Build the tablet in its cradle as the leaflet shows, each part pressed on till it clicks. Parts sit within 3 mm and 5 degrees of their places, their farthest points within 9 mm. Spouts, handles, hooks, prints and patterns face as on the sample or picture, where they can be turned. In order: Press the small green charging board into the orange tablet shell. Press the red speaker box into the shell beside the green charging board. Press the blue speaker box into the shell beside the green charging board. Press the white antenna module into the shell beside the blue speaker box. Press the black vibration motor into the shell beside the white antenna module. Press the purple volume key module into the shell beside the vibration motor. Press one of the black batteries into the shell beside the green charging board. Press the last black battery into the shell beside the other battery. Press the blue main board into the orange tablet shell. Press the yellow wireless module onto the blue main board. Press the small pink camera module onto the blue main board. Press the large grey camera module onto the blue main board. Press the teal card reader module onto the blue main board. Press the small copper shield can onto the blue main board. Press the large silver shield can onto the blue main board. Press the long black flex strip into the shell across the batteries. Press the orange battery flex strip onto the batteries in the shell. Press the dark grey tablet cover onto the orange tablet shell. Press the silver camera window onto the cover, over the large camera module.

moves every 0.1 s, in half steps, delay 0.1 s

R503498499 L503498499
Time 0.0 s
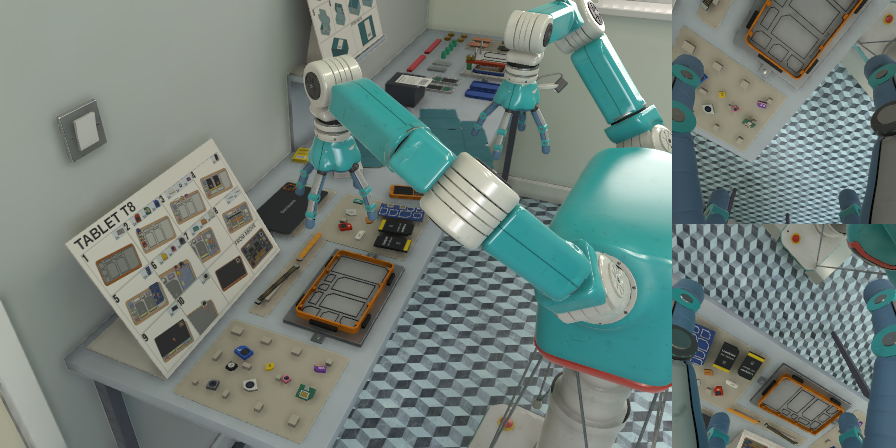C535 R587636516500600501446501416126t500427623i572500623m500572623r428500623e629595572 L499635460499600501554500584126t500573623i573500623m500427623r427500623e543600404

R503494499 L503494499
R503486499e486506507 L503484499e491502496
R503476499e478504510 L503474499e485498494
R501468498e479494508 L501466498e485490494
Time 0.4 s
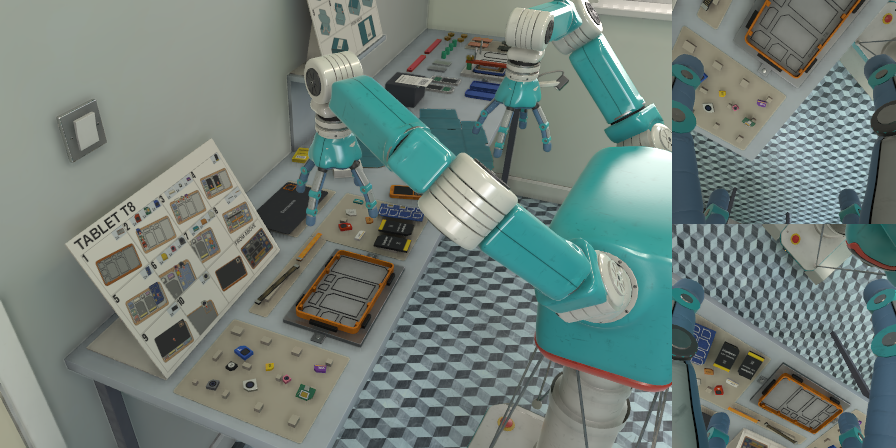C535 R587634516500600501446501416126t500427623i572500623m500572623r428500623e628596572 L500633460499600501554500584126t500573623i573500623m500427623r427500623e542600404

R501460498e483484503 L501458498e489480495
R503452499e487478501 L503450499501500503500e492472499
R503444499e487476499 L503444499e492472503
R503450499e490474498 L503448499500500500500e492472503
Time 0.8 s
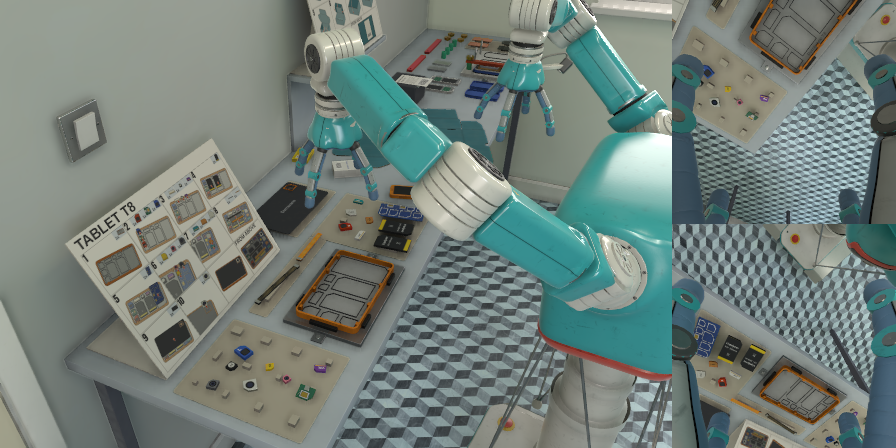C535 R587625516500600501446501416126t500427623i572500623m500572623r428500623e625593573 L500623460499600501554500584126t500573623i573500623m500427623r427500623e539596403

R501456498e494472499 L501456498e495468502
R502458501e494470499 L501458498e496468500
R502458501e494470499 L503456499e495468502
R501456498e495470498 L502456501e497468503
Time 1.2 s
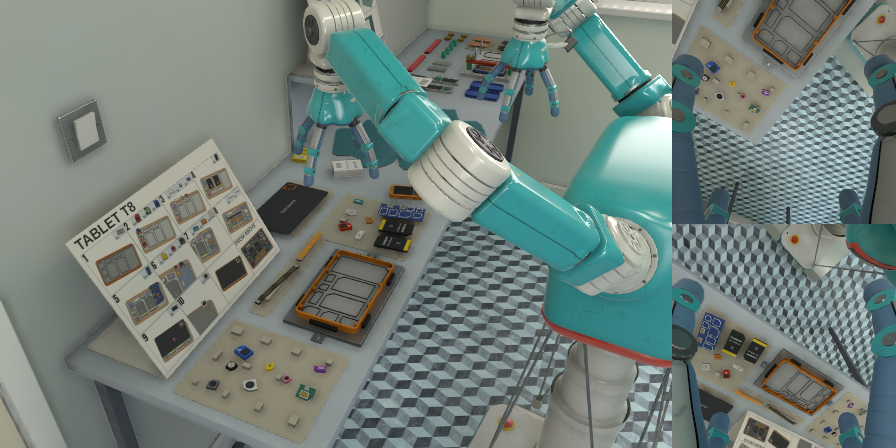C535 R587615516500600501446501416126t500427623i572500623m500572623r428500623e623586573 L500613460499600501554500584126t500573623i573500623m500427623r427500623e538589404

R501458498e495470498 L500458500e497468501
R503460499e496470500 L501462498e496468500
R502458501e496468500 L503458499e497466501
R500458500e496468498 L502458501e497466501
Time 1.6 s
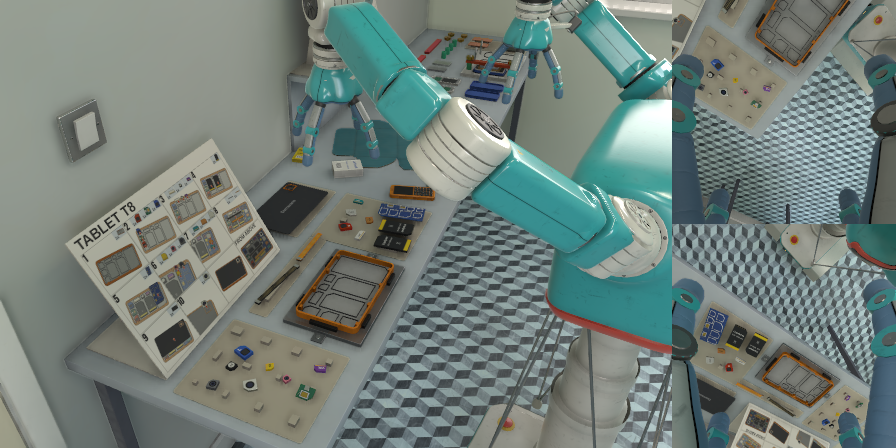C535 R587606516500600501446501416126t500427623i572500623m500572623r428500623e622580573 L500605460499600501554500584126t500573623i573500623m500427623r427500623e537582404

R501456498e495468498 L500456500e497466503
R503456499e495468498 L501456498e495468502
R503460499e496468500 L501460498e496468500
R501460498e496468500 L503460499e496468500
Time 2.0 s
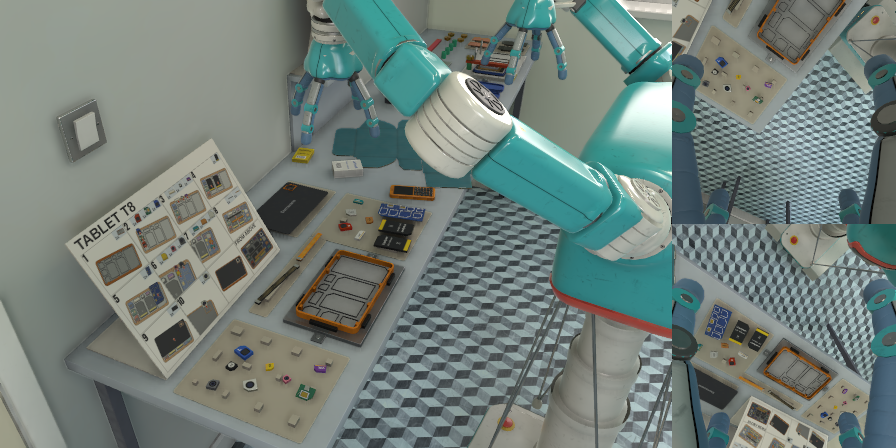C535 R587597516500600501446501416126t500427623i572500623m500572623r428500623e621572572 L499596460499600501554500584126t500573623i573500623m500427623r427500623e537574405

R500458500e495468498 L502456501e497466503
R502458501e494468499 L500456500e497468503
R503456499e494468499 L501456498e495468502
R501456498e495468498 L503456499e495468502
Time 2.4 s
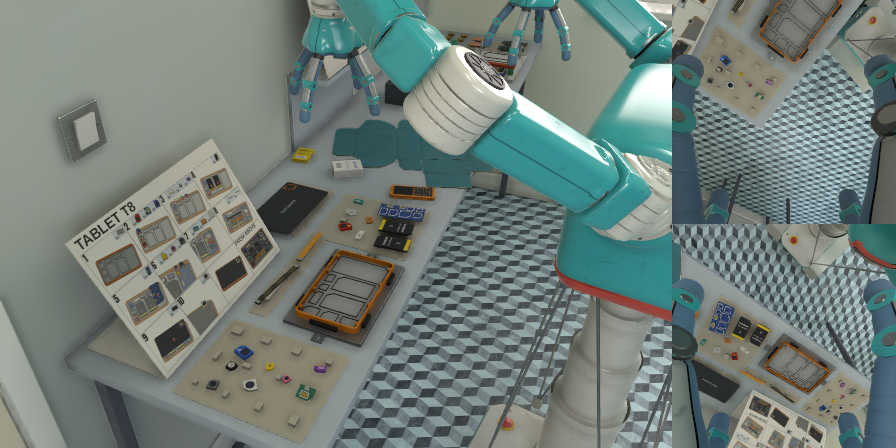C535 R587588516500600501446501416126t500427623i572500623m500572623r428500623e620565572 L499587460499600501554500584126t500573623i573500623m500427623r427500623e536567405

R501460498e494470499 L503460499e495470502
R503462499e491474500 L500462500e493472501
R502466501e490474502 L500464500e494472499
R500474500e492482503 L501474498e495476496
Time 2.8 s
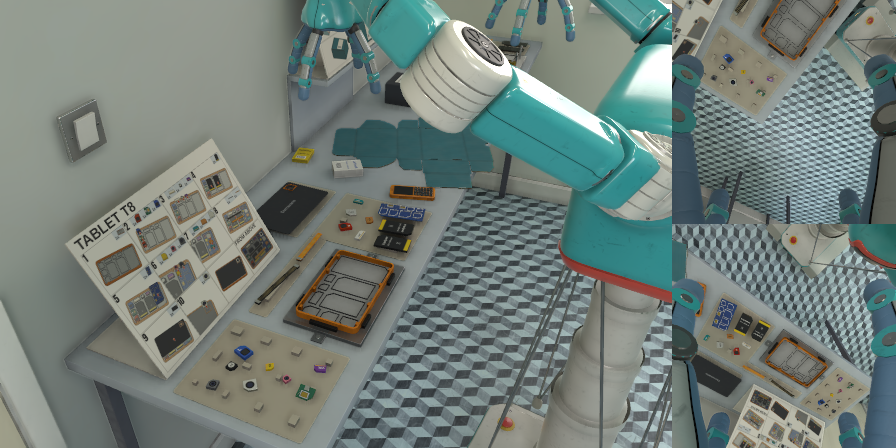C535 R587581516500600501446501416126t500427623i572500623m500572623r428500623e618559572 L499580460499600501554500584126t500573623i573500623m500427623r427500623e534560406

R503484499e491494500 L503484499e499484497
Re494504499
hold
hold
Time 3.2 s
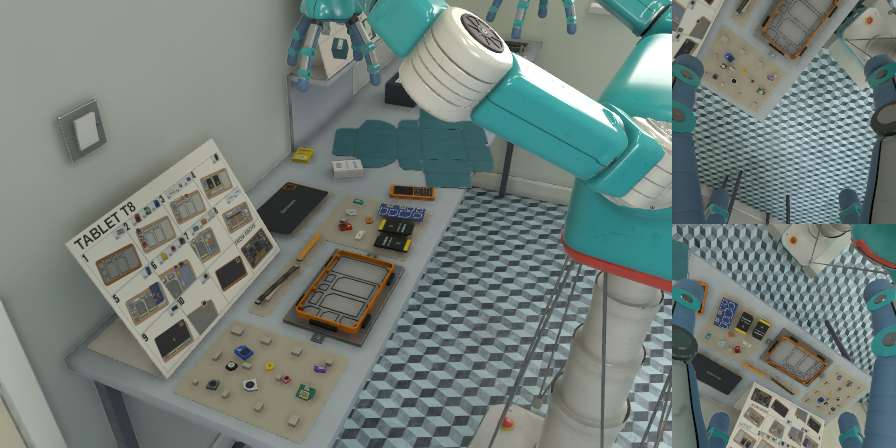C535 R587578516500600501446501416126t500427623i572500623m500572623r428500623e617557572 L499577460499600501554500584126t500573623i573500623m500427623r427500623e534557405

hold
hold
B500500502
B502500508
B506500519
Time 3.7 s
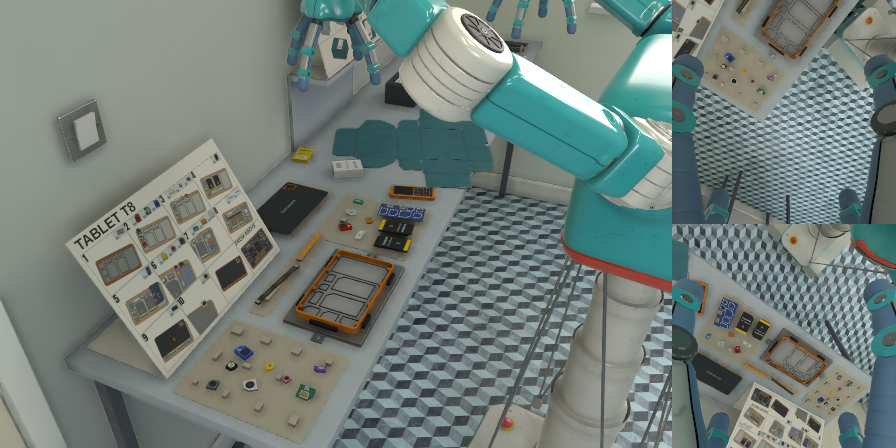C535 R587578516500600501446501416126t500427623i572500623m500572623r428500623e617557572 L499576460499600501554500584126t500573623i573500623m500427623r427500623e534557405

L502498496 B509501532
R499498497 B511502542
L500498496 B514503548
R498498499 B517505554
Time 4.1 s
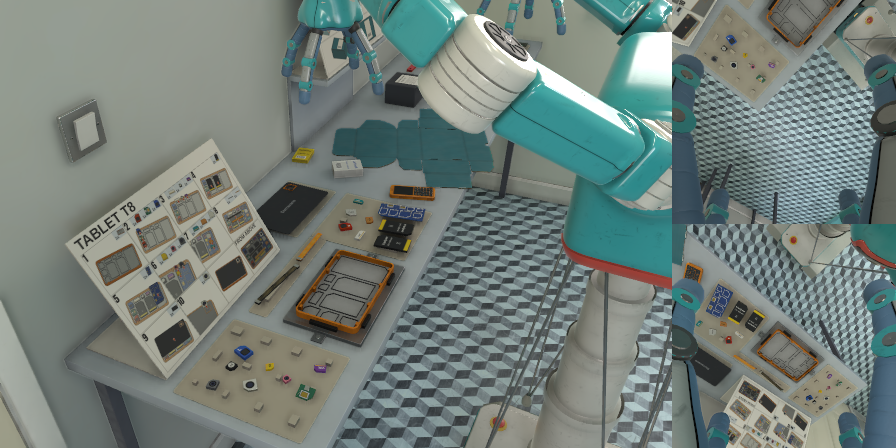C535 R580578512500600501455501410126t500427623i572500623m500572623r428500623e606557572 L499576447499600501544500590126t500573623i573500623m500427623r427500623e538557398

B519506559
B520508560
R501496498 B522511556
B522513555
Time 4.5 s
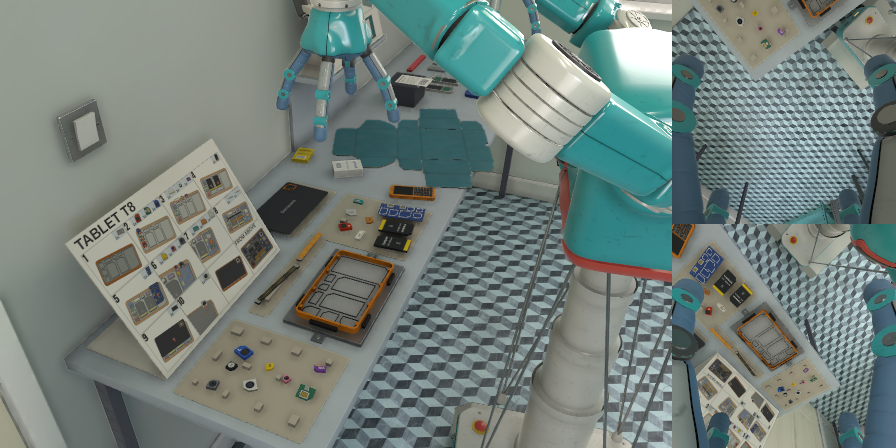C535 R566578502500600501477501403126t500427623i572500623m500572623r428500623e579557566 L502576420499600501523500597126t500573623i573500623m500427623r427500623e551557382

L498498499 B522515557
B523517557
B523520553
B522522549
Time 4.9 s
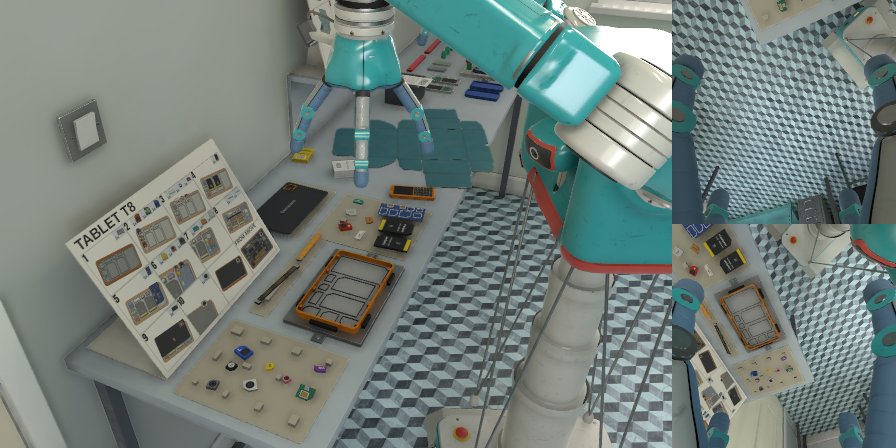C535 R553577490499600501500501400126t500427623i572500623m500572623r428500623e551557555 L509576395499600500500500600126t500573623i573500623m500427623r427500623e566557369

B522524544
B521526536
B518527528
B516529519
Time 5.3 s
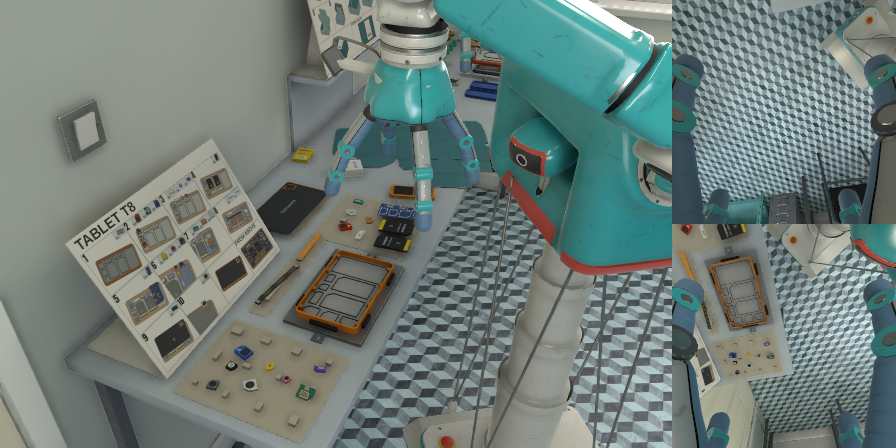C535 R544578477499600501518501402126t500427623i572500623m500572623r428500623e530557540 L519576377499600500481500598126t500573623i573500623m500427623r427500623e581557361

L501496503 B513530509
B509531498
hold
R505496502500500500500 B507532478
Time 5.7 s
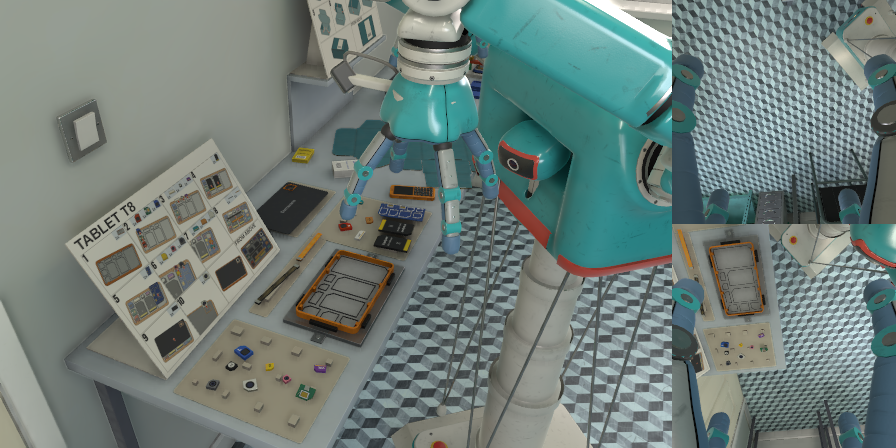C535 R540578472499600501525501403126t500427623i572500623m500572623r428500623e520557533 L521577370499600500475500597126t500573623i573500623m500427623r427500623e586557359

B513531473
R499500497 L499500497 B522530450
R494500499 L489502500 B529529426
B533528410
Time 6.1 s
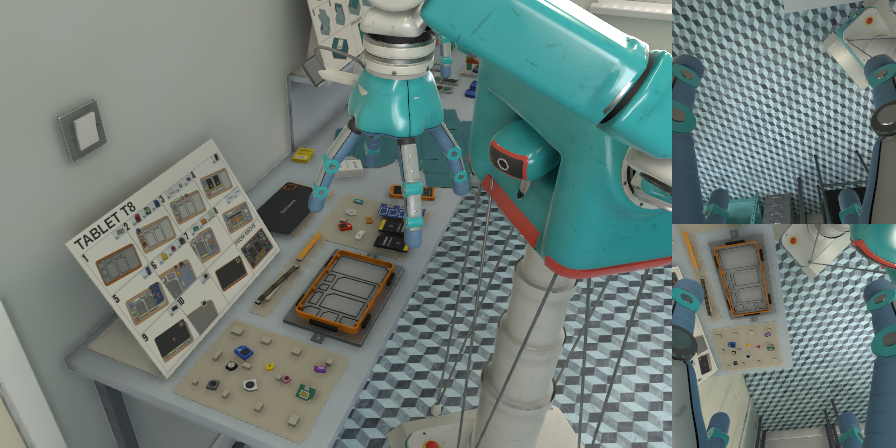C535 R536577473499600501522501402126t500427623i572500623m500572623r428500623e517557534 L515576372498600500478499598126t500573623i573500623m500427623r427500623e577557358

R498498505 B535525403
R504498500500502500500 B536522406
R501498498 L500498500 B534519413
R499498502500500500500 B530517420
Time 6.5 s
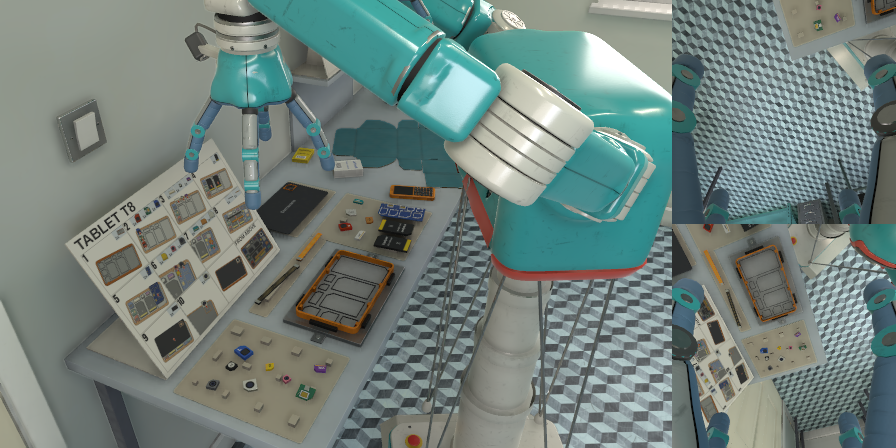C535 R520578485500600501500501400126t500427623i572500623m500572623r428500623e514557547 L477576390499600500499500600126t500573623i573500623m500427623r427500623e540557363

B523515433
L507496499 B515513451
L512494497
R508496497 L511494496
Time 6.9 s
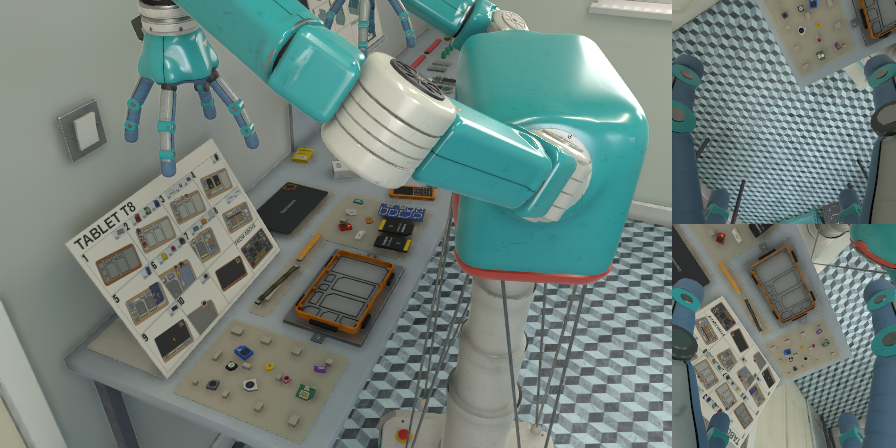C535 R513578494500600501487501401126t500427623i572500623m500572623r428500623e517557556 L458577406499600500512500599126t500573623i573500623m500427623r427500623e514557371

L506496496
hold
hold
L502498501
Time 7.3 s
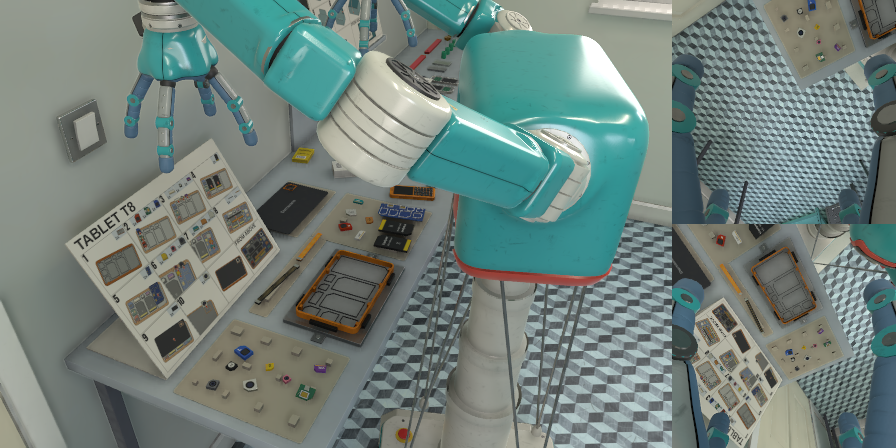C535 R514578494500600501486501401126t500427623i572500623m500572623r428500623e518557557 L458576406499600500513500599126t500573623i573500623m500427623r427500623e512557371

hold
hold
hold
hold
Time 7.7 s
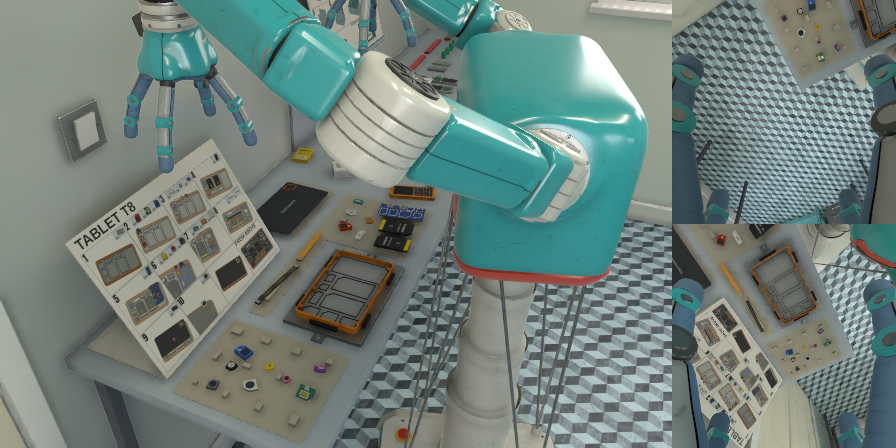C535 R514578494500600501486501401126t500427623i572500623m500572623r428500623e517557557 L458576406499600500513500599126t500573623i573500623m500427623r427500623e512557371

Li501500500r499500500 B500500500
Li507500497r493500497
Li513500493r487500493
Li519500488r481500488
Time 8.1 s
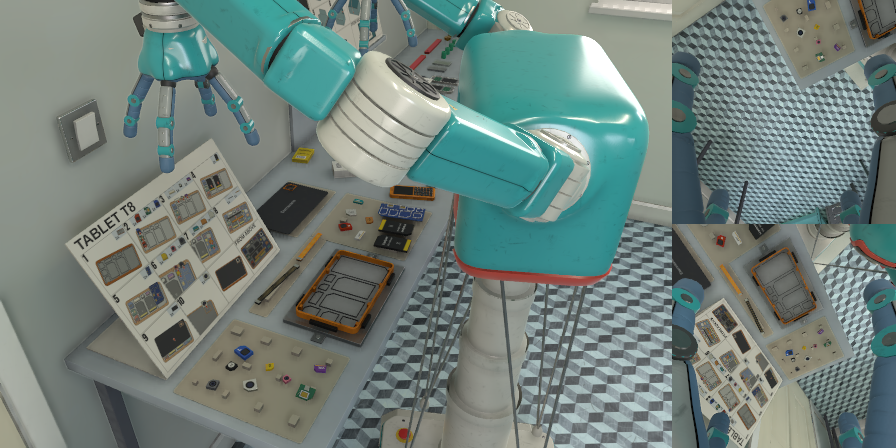C535 R514578494500600501485501401126t500427623i572500623m500572623r428500623e518557557 L458576407499600500514500599126t500573623i577500622m500427623r423500622e513557371

hold
L501498498i511500492r489500492
Li506500495r494500495
hold
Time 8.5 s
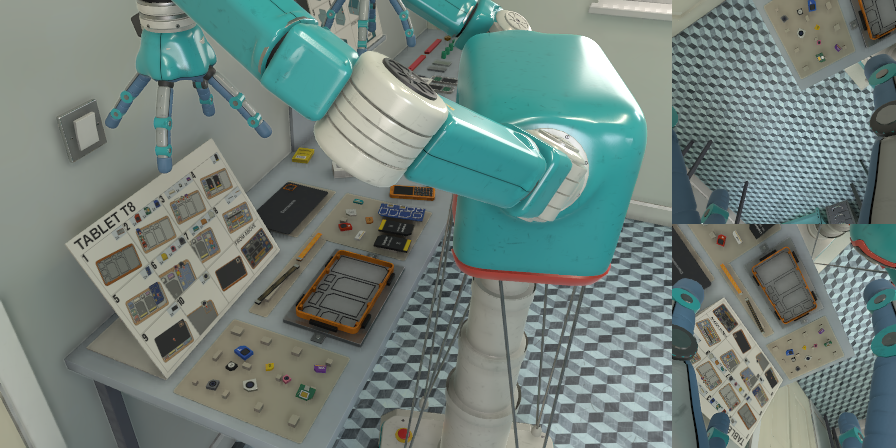C535 R514578494500600501485501401126t500427623i572500623m500572623r428500623e518557557 L458576407499600500514500599126t500573623i594500610m500427623r406500610e512557371

hold
Ri501500499r499500499 Li502500498
Ri507500497r493500497
Ri512500494r488500494
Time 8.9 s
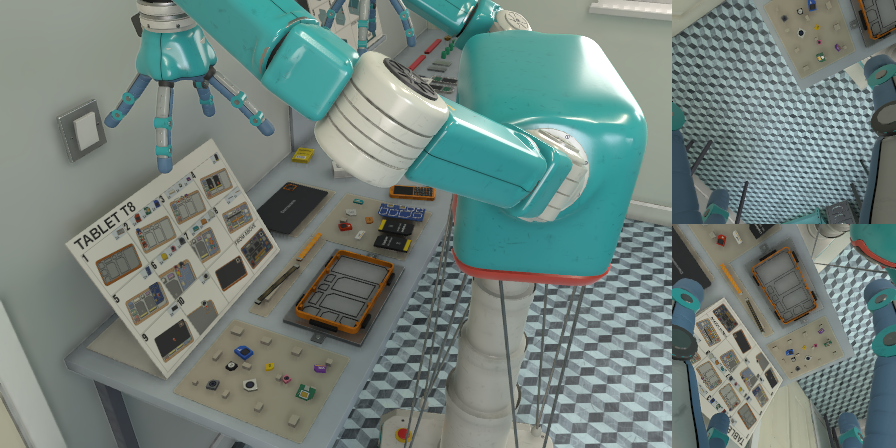C535 R513578494500600501485501401126t500427623i573500623m500572623r427500623e518557557 L458576406499600500514500599126t500573623i594500610m500427623r404500609e512557371

Ri519500489r481500489
hold
Ri511500492r489500492
Ri506500494r494500494
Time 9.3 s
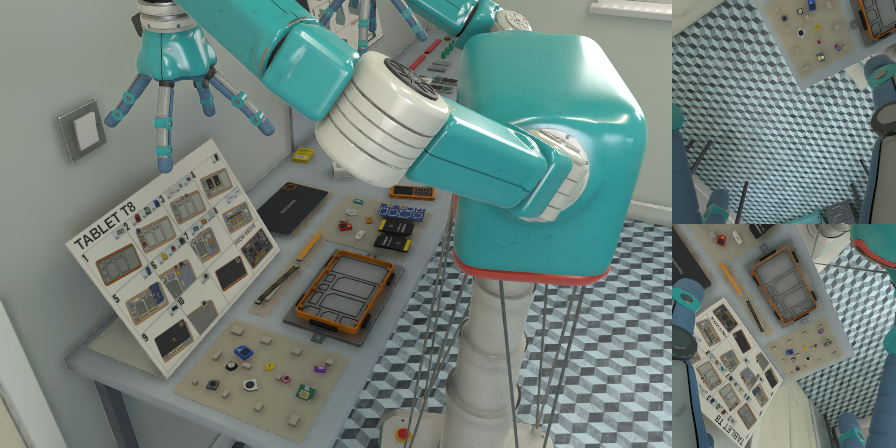C535 R514578494500600501485501401126t500427623i591500613m500572623r409500613e518557557 L458576406499600500514500599126t500573623i594500610m500427623r404500608e512557371

Ri504500496r496500496
hold
R501504503500502500500t500507500m500493500 L504504502500498500500t500492500i502500498m500508500
R500518509500506500500t500512500m500488500e504496519 L507520503500494500500t500488500m500512500e509498489
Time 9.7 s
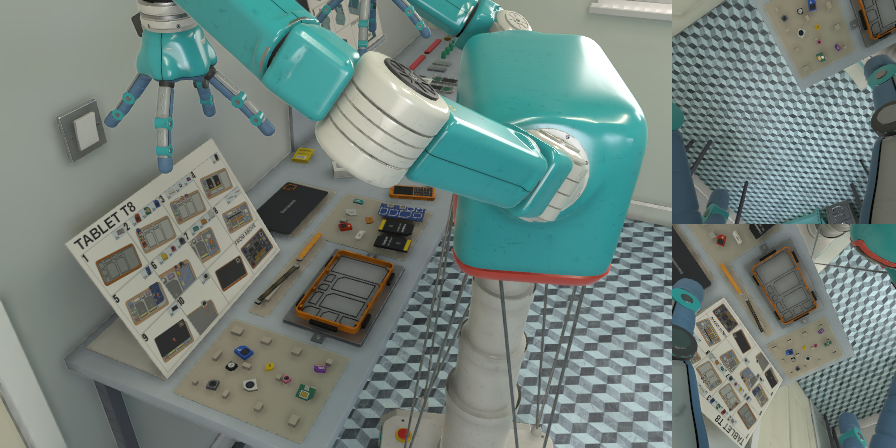C535 R514578494500600501485501401126t500428623i596500609m500572623r404500609e518557557 L458577406499600500513500599126t500572623i594500610m500428623r404500608e512557371

R499538517500512500500t500511500m500489500e513490541 L513542506500486500500t500489500m500511500e516502479
R496562529499518502500t500509499m500490499e520488559 L518568508500478500500t500491499m500511499e516516468
R494582539499524502500t500506500m500490500e517500565 L521590512500472500500t500494500m500511500
R492592542500526500500t500505500m500489500e507522562 L523602512500470500500t500495500m500511500
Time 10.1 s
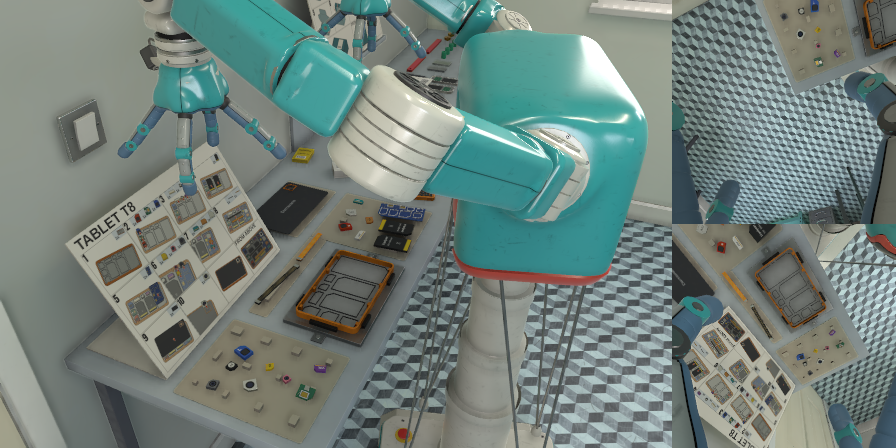C535 R513589499499600501475501403102t500442623i596500608m500557623r404500608e520556565 L460589408499600500501500600101t500558623i594500610m500443623r404500608e515558367

R491596544500528500500t500505500m500488500 L525606513502468501500t500495500m500512500
R491596544500528500500t500506500m500489500 L526606511503468499500t500494500m500512500
R491594544500526500500t500508500m500489500 L526602511501468498500t500492500m500512500
R493596545500526500500t500508500m500488500 L525604513500468500500t500492500m500512500
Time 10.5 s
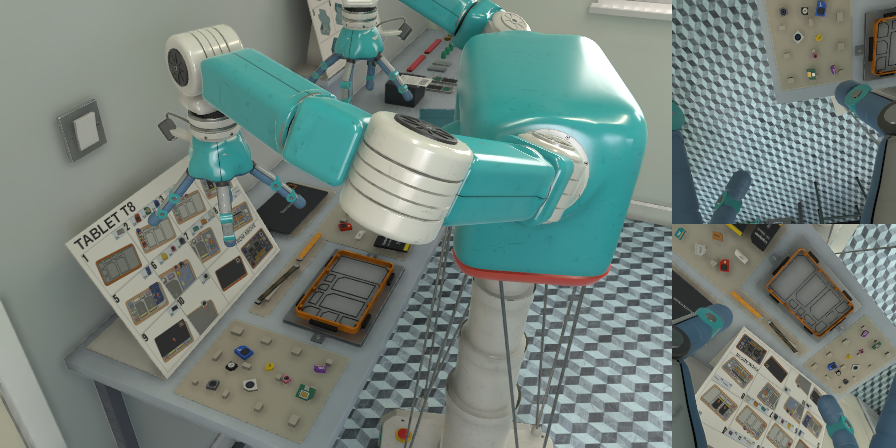C535 R511610509500600501456501410082t500449623i596500608m500544623r404500608e520563578 L465612411500600500477500597081t500551623i594500610m500457623r404500608e517565360

R493596545500528500500t500508500m500488500 L525604513500468500500t500492500m500512500
R491596544500528500500t500507500m500488500 L525604513500468500500t500493500m500512500
R491594544500528500500t500511500m500487500 L523602512502468501500t500489500m500513500
R491596546500528500500t500512500m500494500 L525604513502468501500t500488500m500513500
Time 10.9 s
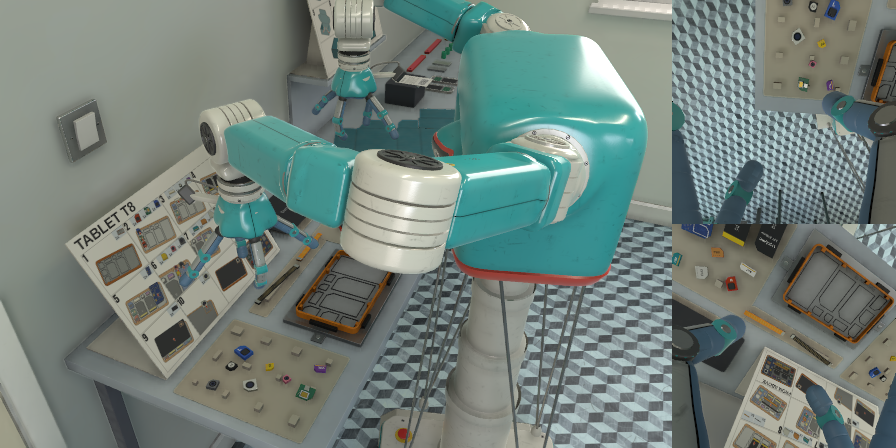C535 R509632518500600501438501421059t500458623i596500608m500531624r404500608e521574588 L470636413499600500454500589057t500541623i594500610m500470623r404500608e516572358

R491594544500526500500t500512500m500494500 L526602511500468500500t500488500m500513500
R491596544499526502500t500512500 L525604513500468500500t500487500m500506500e477536507
R491594544499528502500t500503499i499500501m500492498r501500501 L523604512500468500500t500487500m500506500e475534511
R493594545500528500500t500503500i501500500m500499500r499500500 L523602512500468500500t500487500
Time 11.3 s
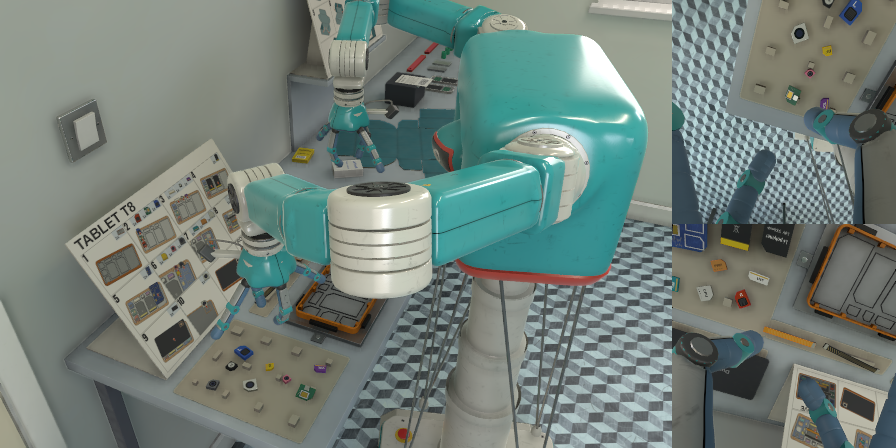C535 R507653528500600500424500436036t500474623i596500608m500524624r404500608e523586596 L475659416500600500434500575029t500525624i594500610m500482624r404500608e512580358

R492596547502528501500t500503500m500501500 L524604511500468500500t500498499i502500498m500506498
R491596546502526501500 L523604512502468501500t500495497i500500499m500511495r503500503
R491596544500526500500 L523598512500468500500t500498499i502500498m500502499r499500500
R493596545499528502500 L525586513500468500500t500494499i502500498m500504498r501500501
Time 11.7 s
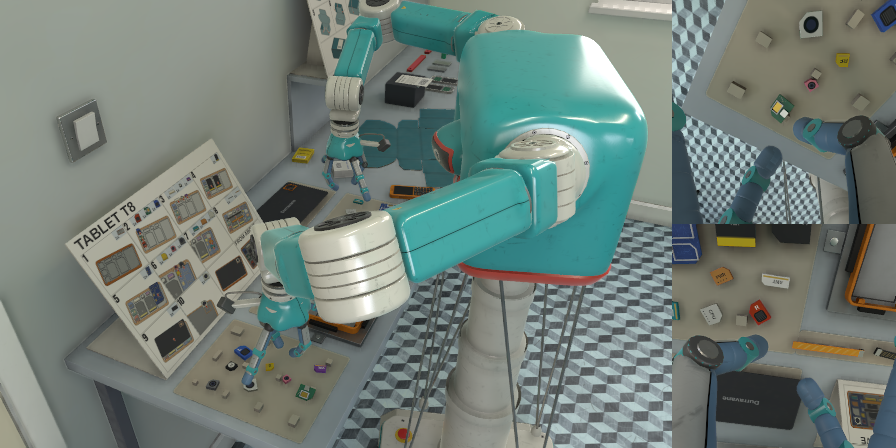C535 R505675538500600500412501453033t500476623i597500608m500523623r403500608e526598602 L479683419500600500418500557013t500517622i593500611m500491621r405500609e506591361

R494590543499526502500e514530513 L521566512500472500500t500493498i500500499m500506497r503500502e484542517
R494580539500524500500e518544513 L516542507500478500500t500492497i497500503m500509495r506500505e490526513
R493560532500520500500 L510520502500486500500t500502502i504500496m500494503r497500498
R498540523500514500500 L505506502t500504503i506500494r494500494
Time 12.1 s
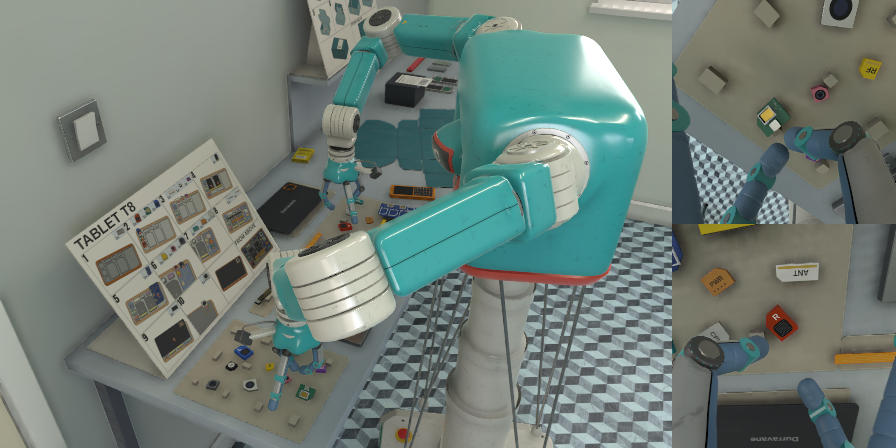C535 R503694547501600500404501470033t500477623i597500608m500523623r403500608e530609606 L483696421500600500409500541000t500509620i590500614m500496618r410500614e503600365

R499518513 Li505500495r494500494
Lr497500497
Lr497500497
hold
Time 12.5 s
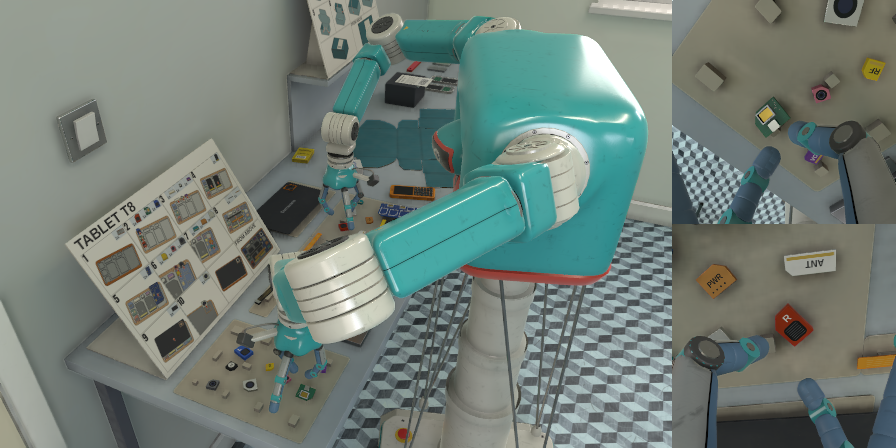C535 R503698549500600500403500474033t500477623i597500608m500523623r403500608e533613607 L483697421500600500408500540013t500514623i596500609m500487623r407500612e502601365

hold
Li500500501
hold
R501496498 L503494499i500500501
